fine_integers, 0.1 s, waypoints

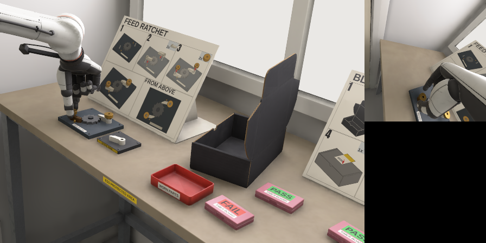R 703 17 47, 0 0 -100, 76 65 0, 18, tips 21 38 177, 21 95 178, 9 60 103, -14 58 91, -31 56 84. Camera -79 -1116 625, 68 61 -41, 69 -72 7
70289,1734,4737,13113,28522,0,1798,2085,3804,17674,2140,9468,17832,877,5996,10260,-1387,5813,9144,-3069,5581,8407

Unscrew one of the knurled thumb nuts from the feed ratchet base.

71227,1665,4736,13123,28515,12,681,2017,3816,17664,2097,9443,17811,877,6096,10460,-1387,5713,9344,-2987,5593,8386
